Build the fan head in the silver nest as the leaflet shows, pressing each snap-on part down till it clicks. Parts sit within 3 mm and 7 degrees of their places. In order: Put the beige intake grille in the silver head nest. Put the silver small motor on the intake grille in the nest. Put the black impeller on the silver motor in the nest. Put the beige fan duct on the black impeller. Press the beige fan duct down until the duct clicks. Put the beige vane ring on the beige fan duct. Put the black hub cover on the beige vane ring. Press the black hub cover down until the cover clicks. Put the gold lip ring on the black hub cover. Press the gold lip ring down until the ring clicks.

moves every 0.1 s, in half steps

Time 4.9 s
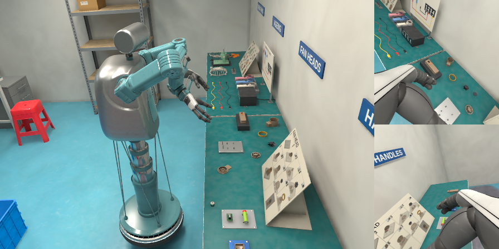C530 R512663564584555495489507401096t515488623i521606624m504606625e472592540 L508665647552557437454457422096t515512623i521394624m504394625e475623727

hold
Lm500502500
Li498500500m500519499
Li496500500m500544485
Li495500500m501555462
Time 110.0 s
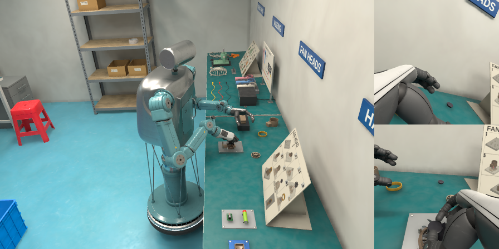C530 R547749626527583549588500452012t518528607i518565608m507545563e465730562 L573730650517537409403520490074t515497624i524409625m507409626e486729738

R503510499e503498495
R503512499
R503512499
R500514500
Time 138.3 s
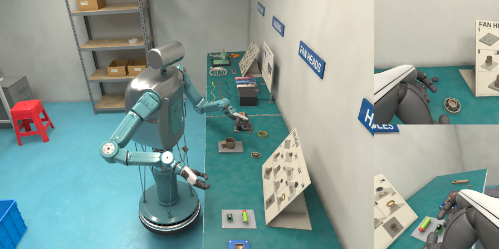C530 R506724507586550512513500401017t517524606i517569607m507544574e390695537 L568735621502570429400498495032t516484608i515418617m506456574e506728712

L545580470510490498500t500497498i501509491e504502458
L536574475510492498500t500497499i500503497
L525556483i500504499
L515540491504496500500e505496489
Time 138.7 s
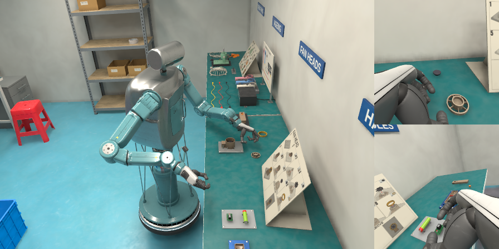C530 R506724507586550512513500401017t517524606i517569607m507544574e390695537 L575748616506575434400500491025t516480606i516425608m506456574e507728704

L508520497t500495499i501506498m500500497e507496499
Lt500501500i500501500m500500499e504498502
Lt501497499i501505499m500500499
Lt500502500i499498501m500500502
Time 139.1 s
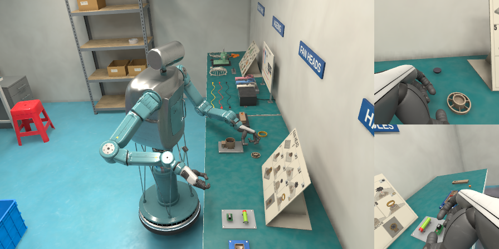C530 R506724507586550512514500401017t517524606i517569607m507544574e390695537 L577752615507575435401500489019t517477606i517430607m506456573e508727704

L501502498t500501501i500498501
L503504488m500500501e511492496
L508506473e521486488
L513508462e522486471
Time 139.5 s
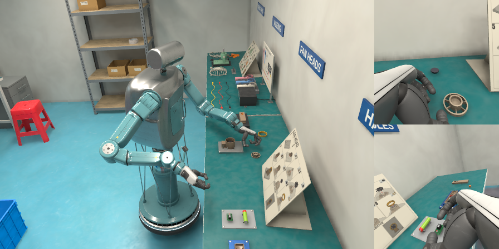C530 R506724507586550512514500401017t517524606i517569607m507544574e390695537 L578753612507576435401500489022t516479607i517428608m506456574e510726702

L515512454e515488458
L514512456
L510514463
L507516475
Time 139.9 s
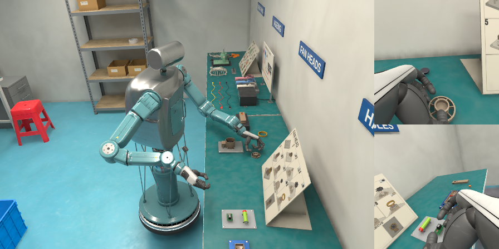C530 R506724507586550512513500401017t517524606i517569607m507544574e390695537 L580756603507576435401500489022t516479607i517428608m506456574e512723694

L505516485
L502516492
L501516494
hold
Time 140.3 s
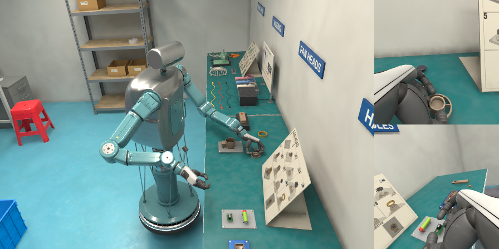C530 R506724507586550512513500401017t517524606i517569607m507544574e390695537 L581759601507576435401500489022t516479607i517428608m506456574e512723691

hold
L500500500
hold
Lt501497500i500503500
Lt501495500i500505500
hold
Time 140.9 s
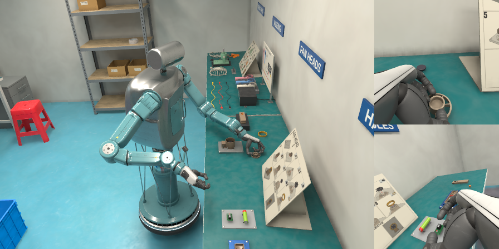C530 R506724507586550512514500401017t517524606i517569607m507544574e390695537 L581759601507576435401500489020t517478607i517429608m506456574e512723690

Li500505500
Lt500498500i501505500
Li501505500
Lt499501499i500501499
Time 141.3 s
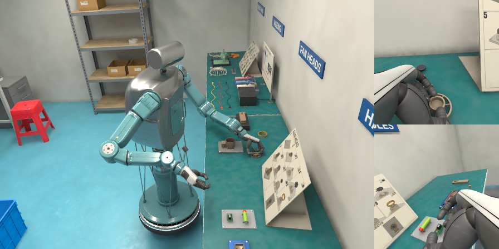C530 R506724507586550512514500401017t517524606i517569607m507544574e390695537 L581759601507576435401500489014t517474607i518435608m506456574e512723690

Lt500498498i500503498m500500498
Lt500494497i501505497m500500497
Li501506497m500500497
Lt500494498i501507498m500500497
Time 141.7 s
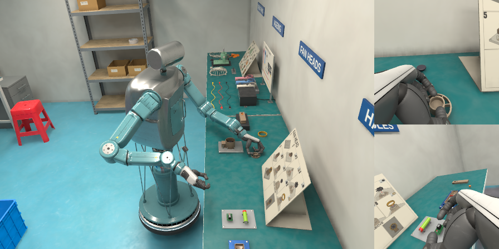C530 R506724507586550512514500401017t517524606i517569607m507544574e390695537 L581759601507576435401500489013t517474607i518434608m506456571e512723690

Lt500497499i500505499m500500497
Lm500500497
Lm500500497
Li501505498m500500497
L498500499
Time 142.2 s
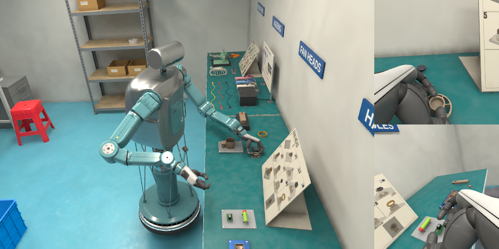C530 R506724507586550512514500401017t517524606i517569607m507544574e390695537 L581759601507576435401500489013t517474607i517435608m506456567e512723690

L500488500m500500497
L500472500
L495452506498502499500
L487438514
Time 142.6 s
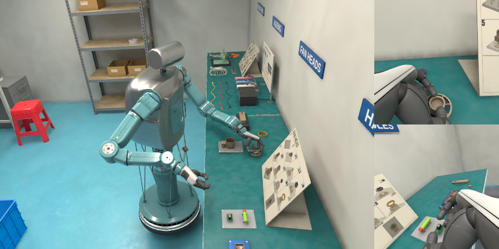C530 R506724507586550512514500401017t517524606i517569607m507544574e390695537 L580754601507575434401500490013t517474607i518435608m506456564e513723692

L474428532500504500500e509500544
L463422547500506500500t500496498m500499499e515496564
L449432562500510500500t500495497i501506497e512498580
L441446572502512501500t500494497i501507497
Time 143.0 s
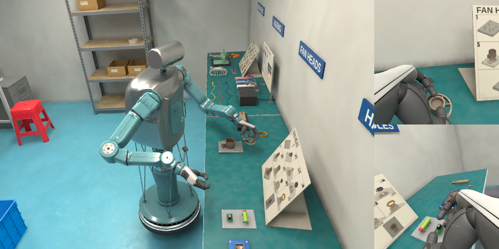C530 R506724507586550512514500401017t517524606i517569607m507544574e390695537 L575740609505575434400501492014t518474607i518435608m506456563e514723704

L435468580502514501500t500493497i501508497
L432488581500514500500t500492496i501509496
L435514578499512502500
L444530569499512502500e460494592
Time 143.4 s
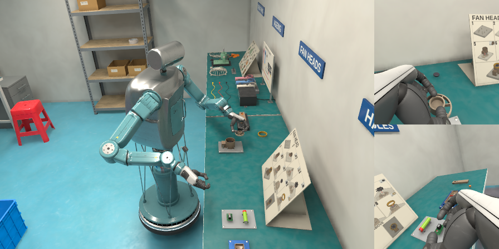C530 R506724507586550512514500401017t517524606i517569607m507544574e390695537 L559735627499575434400501502014t518473607i517434608m506455563e508724724

L460532550e469490572
L474526532500506500500e478492543
L489516515t500495497i501507497
L497506505t500497498i501505498
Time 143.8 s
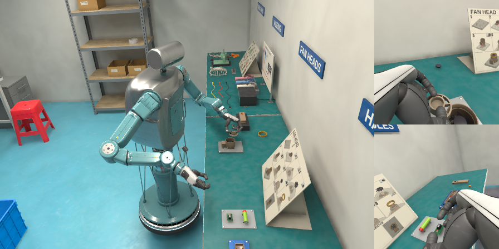C530 R506724507586550512514500401017t517524606i517569607m507544574e390695537 L553740635496575434400501507014t518473607i517434608m506455563e503723734

hold
L500500500
L499500497502500501500
L491500487506500501500
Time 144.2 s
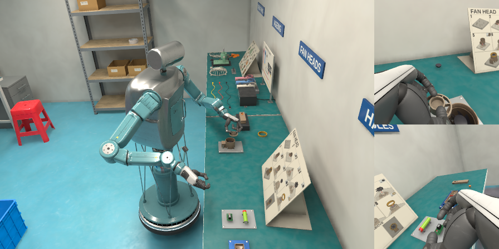C530 R506724507586550512514500401017t517524606i517569607m507544574e390695537 L553741635496575434400501507014t518473607i517434608m506455563e503723734

L483498475511500501500
L476500462516500499500
L472502456519500498500
L477506463514500498500
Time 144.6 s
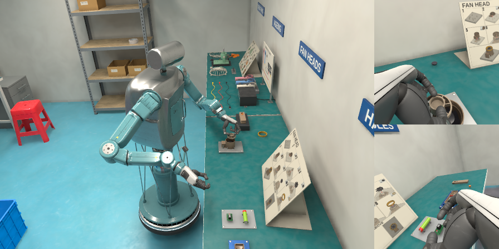C530 R506724507586550512513500401017t517524606i517569607m507544574e390695537 L548741628496582443400500507014t518473607i518434608m506455563e505726724

L486510478509500500500
L493512490
L497512497
L500510500
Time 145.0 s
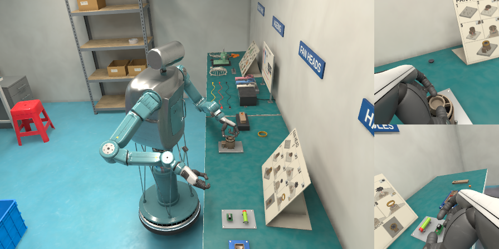C530 R506724507586550512513500401017t517524606i517569607m507544574e390695537 L546743625496584446400500507014t518473607i518434608m506455563e505727720

L500506500
L501504498
L500504496
L499504497498500499500
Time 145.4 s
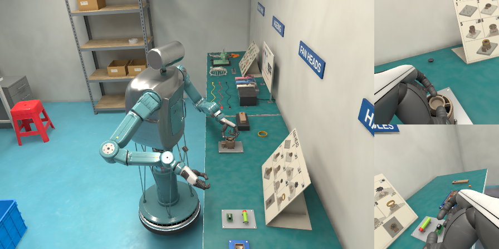C530 R506724507586550512514500401017t517524606i517569607m507544574e390695537 L546744625496584446400500507014t518473607i518434608m506455563e504727720

L500504500496500500500
L499504502491500500500
L501506503488500501500
L501506503487500500500
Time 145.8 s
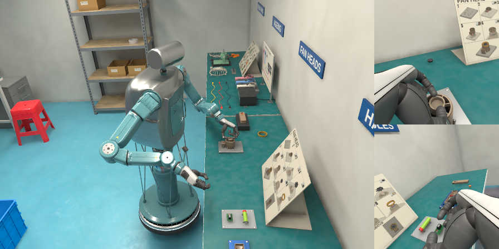C530 R506724507586550512514500401017t517524606i517569607m507544574e390695537 L546745625496581441400500507014t518473607i517434608m506455563e502728722

L500508504488500501500
L499510502491500500500e493498515
L499508502
L500506500
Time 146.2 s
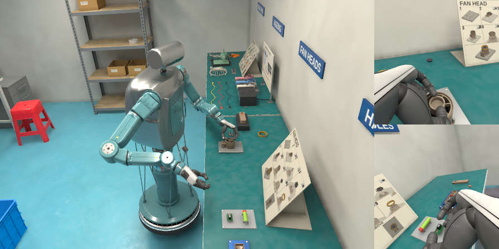C530 R506724507586550512514500401017t517524606i517569607m507544574e390695537 L546747625496577436400501507014t518473607i518434608m506455563e500728725

L500502500
hold
hold
Lt499499499i500503499
Lt499500500i500501500
